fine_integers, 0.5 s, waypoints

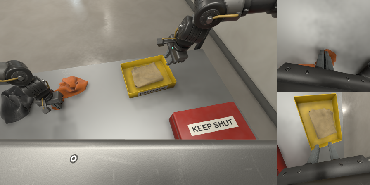R 556 -142 212, 27 17 -95, 91 26 31, 29. L 392 450 13, -1 4 -100, -20 98 4, 3. Base. Head 0 61. Camera 115 0 674, 48 0 -87, 0 -100 0
55621,-14205,21150,17776,23969,4579,2932,39180,44982,1349,3125,-31217,-626,309,0,0,0,9,10649

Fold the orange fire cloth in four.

55640,-14175,21148,17777,23970,4576,2932,39194,44634,2574,2998,-31305,-563,0,-16,0,0,6,10649
